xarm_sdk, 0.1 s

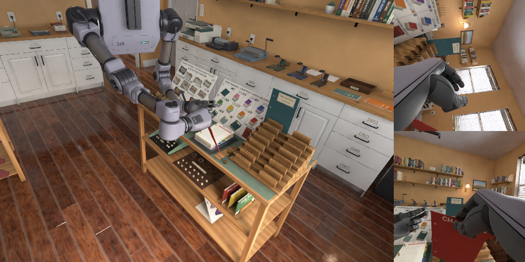R 555 149 351, -44 66 -60, 29 74 60, 0, tips 15 41 123, 21 52 126, 5 51 125, -12 43 55, -28 40 51. L 420 266 341, 86 -3 52, -14 -97 18, 20, tips 15 -29 124, 22 -64 125, 5 -65 125, -11 -40 66, -27 -38 59. Base. Camera 1247 -357 867, -68 46 -56, 51 86 8
right.set_servo_cartesian([555.4, 149.1, 351.0, 134.8, -31.5, -173.7])
right.set_gripper_position(0)
right.move_thumb(15.2, 41.2, 123.4)
right.move_index(20.8, 52.0, 126.0)
right.move_middle(5.0, 51.2, 125.3)
right.move_ring(-11.8, 42.9, 55.5)
right.move_little(-27.8, 40.5, 50.8)
left.set_servo_cartesian([419.8, 265.8, 340.5, 19.7, -56.8, 154.8])
left.set_gripper_position(181)
left.move_thumb(15.1, -29.1, 124.4)
left.move_index(22.0, -64.5, 125.5)
left.move_middle(5.0, -64.7, 125.4)
left.move_ring(-11.3, -40.1, 65.7)
left.move_little(-27.1, -37.7, 59.2)
base.move(0.0, 0.0, 0.0)

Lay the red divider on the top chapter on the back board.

right.set_servo_cartesian([556.0, 148.4, 350.6, 134.9, -31.5, -174.0])
right.move_thumb(19.2, 67.2, 110.4)
right.move_index(19.8, 36.0, 119.0)
right.move_middle(5.0, 43.2, 121.3)
right.move_ring(-11.7, 43.0, 55.4)
right.move_little(-27.6, 40.6, 50.8)
left.set_servo_cartesian([438.0, 235.5, 329.3, -37.1, -71.2, 208.6])
left.set_gripper_position(183)
left.move_thumb(15.2, -28.7, 124.8)
left.move_index(22.1, -64.6, 125.5)
left.move_middle(5.0, -64.9, 125.5)
left.move_ring(-11.3, -40.1, 65.6)
left.move_little(-27.1, -37.7, 58.8)
base.move(0.1, 0.1, 0.0)
